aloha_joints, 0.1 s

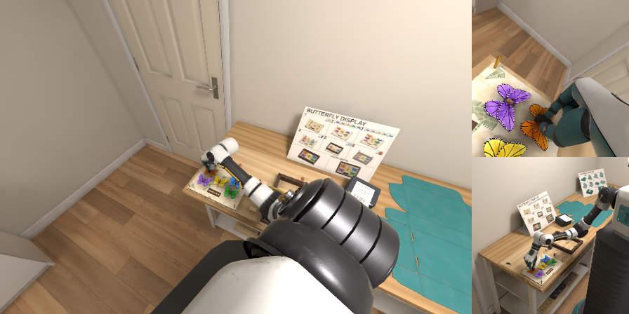R joints 11 22 89 33 -64 -21, 504 -338 56, 2 -2 -100, 95 31 2, 0, tips 16 37 125, 16 58 126, 7 45 62, -11 43 55, -22 42 50. Torso joints 439. Base. Head -46 49. Camera 46 -61 739, 46 -47 -75, -72 -70 0
[0.198, 0.383, 1.554, 0.577, -1.118, -0.359, 0.00, 0.016, 0.037, 0.125, 0.016, 0.058, 0.126, 0.007, 0.045, 0.062, -0.011, 0.043, 0.055, -0.022, 0.042, 0.050, 0.439, 0.000, 0.000, 0.000, -0.800, 0.849]

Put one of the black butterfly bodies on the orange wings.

[0.198, 0.381, 1.546, 0.577, -1.111, -0.363, 0.00, 0.017, 0.047, 0.121, 0.017, 0.047, 0.123, 0.007, 0.044, 0.063, -0.010, 0.043, 0.056, -0.022, 0.041, 0.051, 0.439, 0.000, 0.000, 0.000, -0.799, 0.849]
